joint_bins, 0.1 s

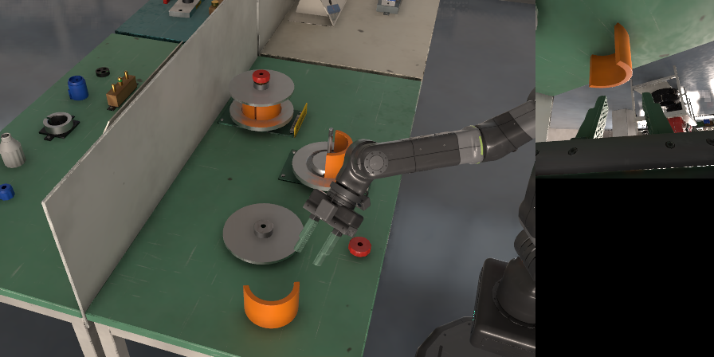R joints -29 22 75 35 51 -53, 552 322 157, 28 66 -70, -92 39 0, 42. Torso joints 260. Base. Camera 339 1075 1033, 28 -70 -66, -93 -37 0

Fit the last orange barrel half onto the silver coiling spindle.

126 132 127 129 126 127 98 128 128 128 128
